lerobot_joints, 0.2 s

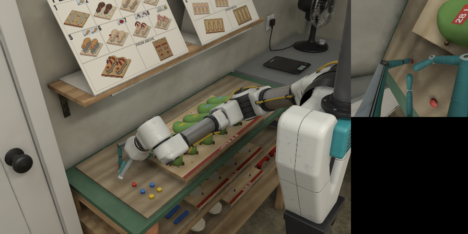R joints 62 16 -88 104 18 -88 -93, 652 74 22, 66 1 -75, -75 -1 -66, 9, tips 0 -1 200, 14 8 146, -14 8 146. Torso joints 318. Base. Camera -148 606 785, 59 -61 -53, -74 -67 -5
{"j1.pos": 62.2, "j2.pos": 15.9, "j3.pos": -87.9, "j4.pos": 103.7, "j5.pos": 17.8, "j6.pos": -88.2, "j7.pos": -93.1, "grip.pos": 5, "thumb_x.pos": 0.0, "thumb_y.pos": -0.6, "thumb_z.pos": 200.0, "index_x.pos": 13.6, "index_y.pos": 8.0, "index_z.pos": 145.6, "middle_x.pos": -13.9, "middle_y.pos": 8.1, "middle_z.pos": 145.6, "t1.pos": 318.0, "forward.pos": 0.0, "left.pos": 0.0, "turn_left.pos": 0.0}

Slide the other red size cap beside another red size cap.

{"j1.pos": 61.8, "j2.pos": 15.8, "j3.pos": -88.1, "j4.pos": 104.3, "j5.pos": 17.9, "j6.pos": -88.9, "j7.pos": -92.6, "grip.pos": 5, "thumb_x.pos": 0.0, "thumb_y.pos": 0.5, "thumb_z.pos": 199.9, "index_x.pos": 13.6, "index_y.pos": 8.1, "index_z.pos": 145.5, "middle_x.pos": -14.2, "middle_y.pos": 8.3, "middle_z.pos": 146.1, "t1.pos": 317.8, "forward.pos": -0.1, "left.pos": 0.1, "turn_left.pos": 0.0}
